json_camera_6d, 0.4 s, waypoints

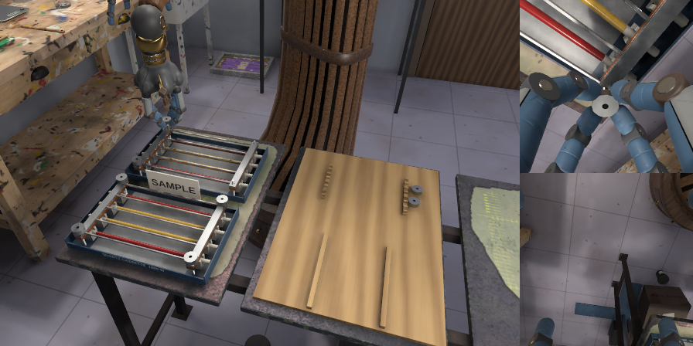R -417 -562 1415, 1 76 65, 63 50 -59, 195, tips 0 -110 179, 109 0 179, 0 109 179, -109 0 179. L -275 -159 1182, 1 76 65, -45 58 -67, 21, tips 0 20 178, 22 0 178, 0 -21 178, -19 1 178. Camera 730, -1 -76 -65
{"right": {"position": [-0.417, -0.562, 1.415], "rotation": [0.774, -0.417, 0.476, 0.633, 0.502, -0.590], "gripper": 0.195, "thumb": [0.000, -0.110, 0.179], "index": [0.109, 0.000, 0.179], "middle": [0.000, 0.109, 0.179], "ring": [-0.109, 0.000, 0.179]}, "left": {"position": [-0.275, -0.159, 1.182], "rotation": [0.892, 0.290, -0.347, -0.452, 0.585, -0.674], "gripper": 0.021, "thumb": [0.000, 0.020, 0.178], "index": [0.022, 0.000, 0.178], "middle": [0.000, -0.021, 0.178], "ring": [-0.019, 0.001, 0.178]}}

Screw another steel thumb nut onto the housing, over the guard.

{"right": {"position": [-0.417, -0.562, 1.415], "rotation": [0.774, -0.417, 0.476, 0.633, 0.501, -0.590], "gripper": 0.195, "thumb": [0.000, -0.110, 0.179], "index": [0.109, 0.000, 0.179], "middle": [0.000, 0.109, 0.179], "ring": [-0.109, 0.000, 0.179]}, "left": {"position": [-0.275, -0.154, 1.187], "rotation": [0.891, 0.291, -0.347, -0.453, 0.583, -0.674], "gripper": 0.007, "thumb": [0.001, 0.007, 0.171], "index": [0.002, 0.000, 0.166], "middle": [0.000, -0.001, 0.167], "ring": [-0.002, 0.001, 0.168]}}
